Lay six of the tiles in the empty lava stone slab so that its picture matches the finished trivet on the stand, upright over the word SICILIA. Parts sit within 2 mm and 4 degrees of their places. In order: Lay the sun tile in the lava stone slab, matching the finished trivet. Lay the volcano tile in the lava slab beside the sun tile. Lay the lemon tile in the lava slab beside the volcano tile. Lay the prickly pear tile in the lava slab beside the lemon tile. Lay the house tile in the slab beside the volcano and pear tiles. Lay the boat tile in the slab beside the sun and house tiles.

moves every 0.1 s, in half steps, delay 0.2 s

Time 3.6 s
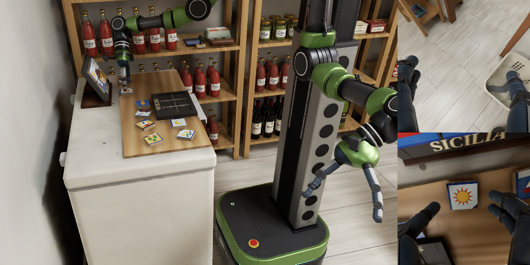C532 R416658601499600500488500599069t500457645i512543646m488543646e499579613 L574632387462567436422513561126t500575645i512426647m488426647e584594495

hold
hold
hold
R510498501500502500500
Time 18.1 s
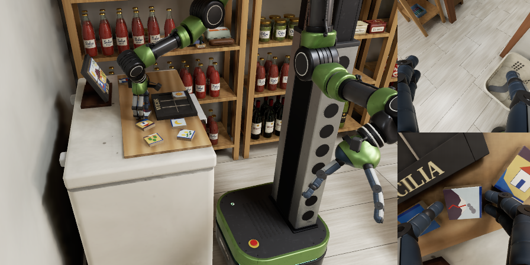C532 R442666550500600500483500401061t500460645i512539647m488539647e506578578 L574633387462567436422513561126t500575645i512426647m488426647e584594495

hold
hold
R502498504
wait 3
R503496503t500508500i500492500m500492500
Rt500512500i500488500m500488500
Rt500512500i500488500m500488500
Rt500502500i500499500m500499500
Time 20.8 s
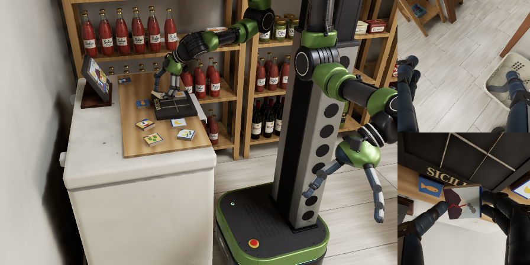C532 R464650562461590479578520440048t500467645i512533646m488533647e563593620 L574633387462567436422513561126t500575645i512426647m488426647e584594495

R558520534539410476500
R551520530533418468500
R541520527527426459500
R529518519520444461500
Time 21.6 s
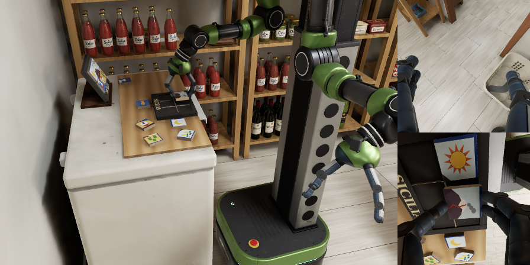C532 R479656570505600494598496521048t500467645i512533646m488533647e570592619 L574633387462567436422513561126t500575645i512426647m488426647e584594495

hold
hold
R500508503
R500516503503500500500
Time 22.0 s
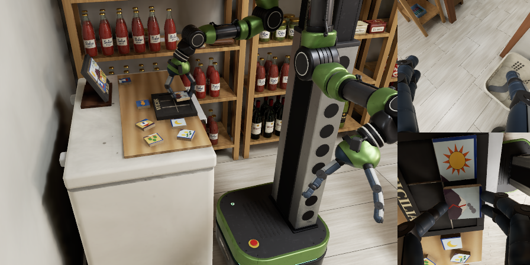C532 R480657571508600495597494523048t500467645i512533646m488533647e568593618 L574633387462567436422513561126t500575645i512426647m488426647e584594495

R500520503
R499518501
R499512501
R497508503
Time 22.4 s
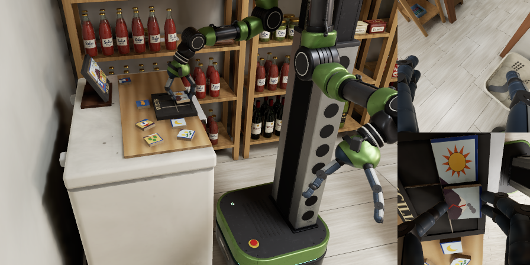C532 R479660571508600496597493523048t500467645i512533646m488533647e568593617 L574633387462567436422513561126t500575645i512426647m488426647e584594495

R496504504
R495502506
R496502504502500504500
R499502501505500507500
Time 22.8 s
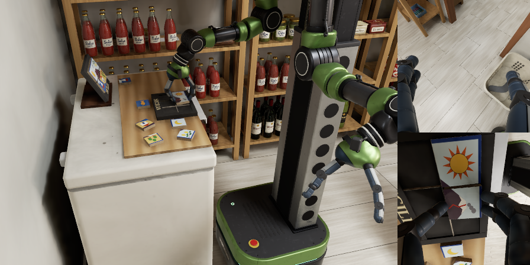C532 R479661571508600496597493523048t500467645i512533646m488533647e567593617 L574633387462567436422513561126t500575645i512426647m488426647e584594495

R501504501507500510500
R503504500510500509500
R503502500507500507500
hold
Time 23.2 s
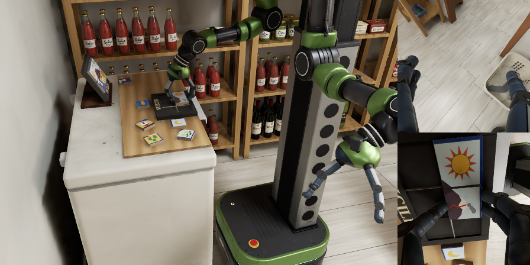C532 R478661571504600499597496523048t500467645i512533646m488533647e567593618 L574633387462567436422513561126t500575645i512426647m488426647e584594495

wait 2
Rt500512497i500489498m500489498
R500500503t500504499i500496499m500496499
R500498503t500499500i500501500m500501500
R500496503t500498500i500502500m500502500
R500484503t500497500i500503500m500503500
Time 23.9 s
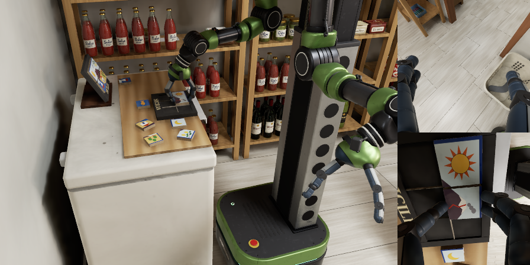C532 R479662571502600501597498523050t500466645i512534646m488534647e567593619 L574633387462567436422513561126t500575645i512426647m488426647e584594495

R501472501499500501500t500496500i500504500m500504500
R501462499497502506500t500494500i500505500m500505500
R504458490493504513500
R508460464484510523500
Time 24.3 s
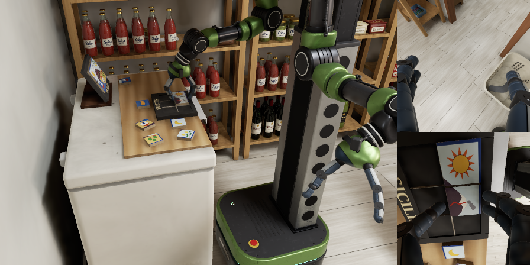C532 R479658571501600501597499522059t500462645i512538647m488538647e568592619 L574633387462567436422513561126t500575645i512426647m488426647e584594495

R513464436474516534500
R517472402463522537500
R519480379456526533500
R518494365457528520500
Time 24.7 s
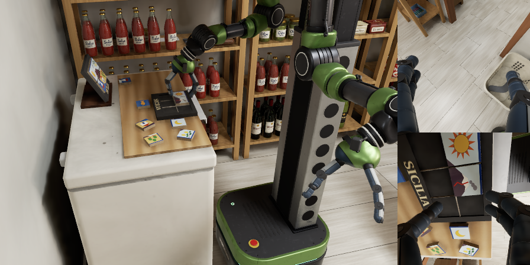C532 R480652563486599491598515515063t500459645i512540647m488540647e571591624 L574633387462567436422513561126t500575645i512426647m488426647e584594495

R515506359466528504500
R514518358484530485500
R512524357502530469500
R513528362521530460500
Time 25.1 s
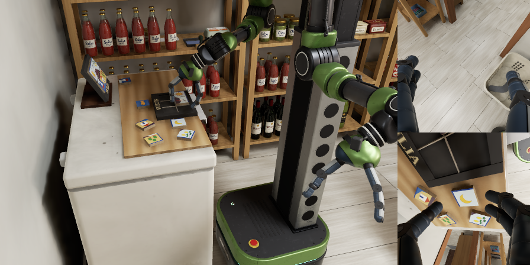C532 R483652536474593473597525491064t500459645i512540647m488540647e559593622 L574632387462567436422513561126t500575645i512426647m488426647e584594495

R512528375534526458500
R510520409535520465500
R508512444530512473500
R505506477518506484500
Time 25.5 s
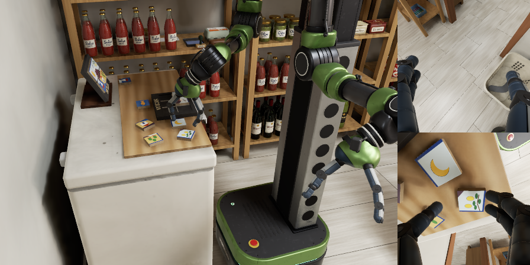C532 R485657514493599492597505477064t500459645i512540647m488540647e543593592 L574633387462567436422513561126t500575645i512426647m488426647e584594495

R503502494508502491500
hold
R502498504
hold
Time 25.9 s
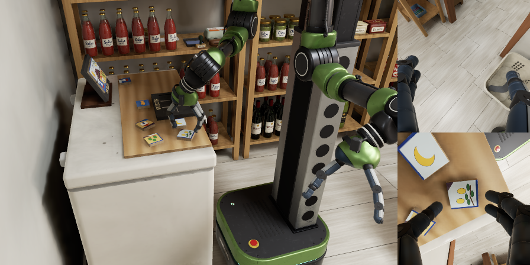C532 R486658511500600500597500474064t500459645i512540647m488540647e539591584 L574632387462567436422513561126t500575645i512426647m488426647e584594495

R501500501
R500512503
R499522504500498503500
R499530504
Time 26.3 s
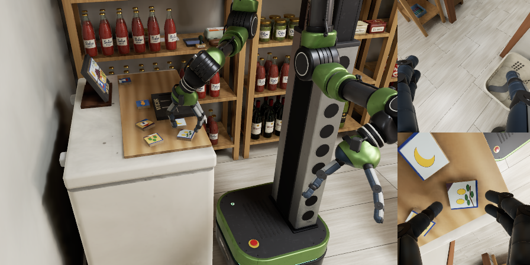C532 R486659511501600500597499474064t500459645i512540647m488540647e539591584 L574633387462567436422513561126t500575645i512426647m488426647e584594495

R500534503
R501528501
R501520501
hold
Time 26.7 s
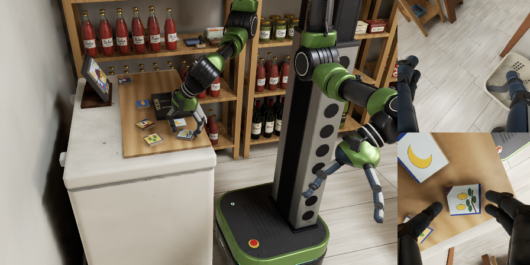C532 R485664511500600500597500475064t500459645i512540647m488540647e539591583 L574633387462567436422513561126t500575645i512426647m488426647e584594495

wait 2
Rt500504500i500496500m500496500
R500496503t500512500i500488500m500488500
Ri500488500m500488500
Rt500512500i500488500m500488500
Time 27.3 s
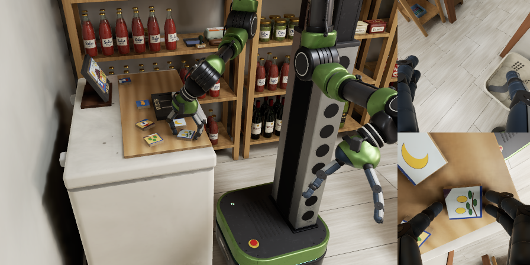C532 R485666511499600500597501475063t500460645i512539647m488539647e539591583 L574633387462567436422513561126t500575645i512426647m488426647e584594495

Rt500503499i500498499m500498499
R503494503t500509498i500494498m500494498
R503474503t500516496i500489497m500489497
R502450504t500517496i500487497m500487497
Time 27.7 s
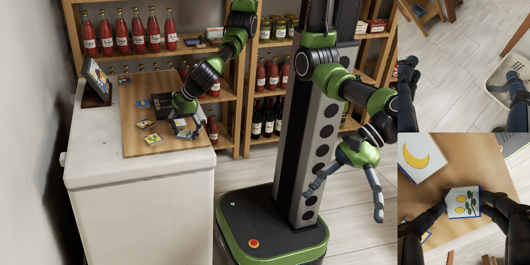C532 R485665511499600500597501475050t500466646i512533647m488533647e539591583 L574633387462567436422513561126t500575645i512426647m488426647e584594495

R500434511492498503500t500517496i500487497m500486497
R501430525483494509500i500486497
R500442565473482521500
R499458608467470530500
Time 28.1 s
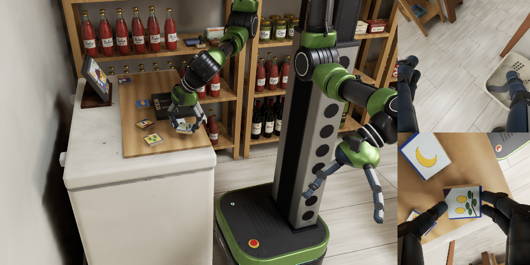C532 R485655512497600496597502476049t500467645i512533646m488533647e541592589 L574633387462567436422513561126t500575645i512426647m488426647e584594495

R497482642476460529500
R495500653491456522500
R494518652511456500500
R490530643525456479500
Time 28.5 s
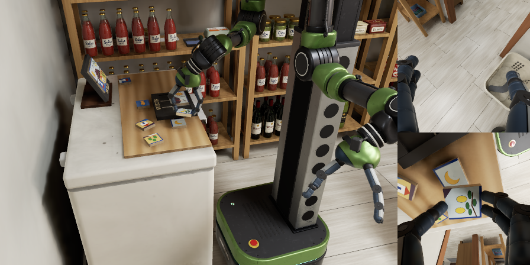C532 R484651533485597480599514497049t500467645i512533646m488533647e556594617 L574632387462567436422513561126t500575645i512426647m488426647e584594495

R490530611526464469500
R490524575521474468500
R495514541513486477500
hold
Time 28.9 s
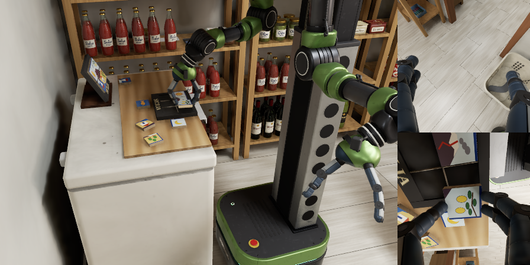C532 R483655553501599490598501518049t500467645i512533646m488533647e563593621 L574632387462567436422513561126t500575645i512426647m488426647e584594495

R502502507503498497500
hold
hold
R501506501500500503500
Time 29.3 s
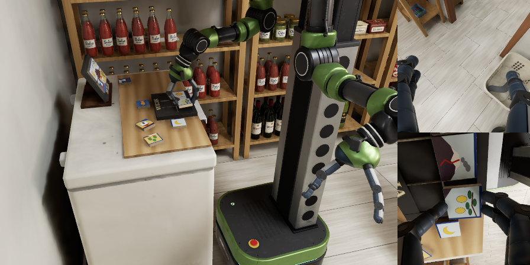C532 R483657556509599495597493522049t500467645i512533646m488533647e562594617 L574633387462567436422513561126t500575645i512426647m488426647e584594495

R501514501
R503518503
R500518503
R500514503
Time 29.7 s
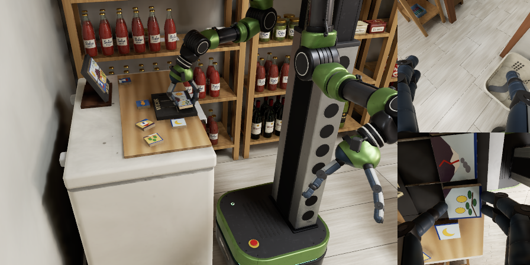C532 R483658556508600495597494522049t500467645i512533646m488533647e562594618 L574633387462567436422513561126t500575645i512426647m488426647e584594495

R499508504
R496504504
R495502506501500501500
R496502504503500503500
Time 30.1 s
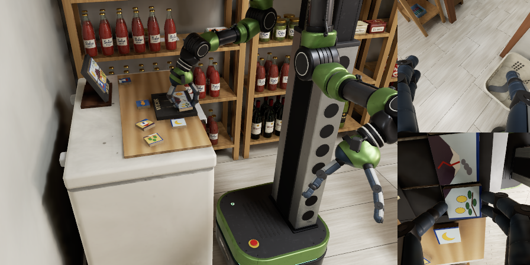C532 R482661557508600495597494522049t500467645i512533646m488533647e562594618 L574633387462567436422513561126t500575645i512426647m488426647e584594495

R497502503506500505500
R501502501509500508500
R503502500509498508500
hold
